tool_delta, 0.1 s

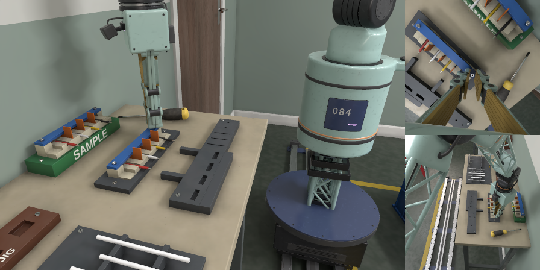R -122 278 638, 0 100 0, -31 0 95, 14. Base. Camera 336, -1 46 89, 100 2 0

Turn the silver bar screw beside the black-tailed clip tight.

R500500500500500521494
